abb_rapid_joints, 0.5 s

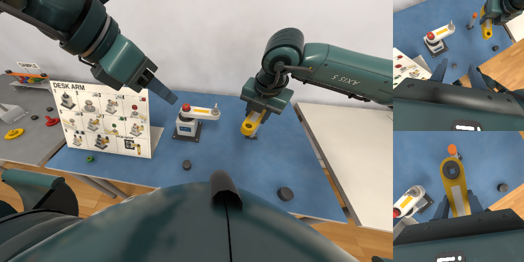R joints 93 35 -82 112 -99 101 104, 448 -129 244, 24 -12 -96, -48 -87 -1, 41. L joints 122 60 -82 137 -74 74 41, 337 120 380, 42 -38 -82, -68 -74 0, 50. Torso joints 371. Base. Head 9 49. Camera 106 12 536, 64 10 -76, 16 -99 0
T_ROB_R: MoveAbsJ [92.9,34.6,-82.4,111.7,-99.5,101.4,104.1], vmax, fine, tool0;
T_ROB_R: g_MoveTo 41.0;
T_ROB_L: MoveAbsJ [122.2,59.9,-81.9,137.1,-74.2,74.5,40.6], vmax, fine, tool0;
T_ROB_L: g_MoveTo 50.0;
Set_torso [371.1];
Set_base [0.0,0.0,0.0];
Set_head [9.2,49.3];

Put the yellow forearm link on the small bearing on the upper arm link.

T_ROB_R: MoveAbsJ [92.6,17.6,-82.7,94.6,-101.7,94.4,80.3], vmax, fine, tool0;
T_ROB_R: g_MoveTo 31.3;
Set_base [0.0,0.1,0.0];
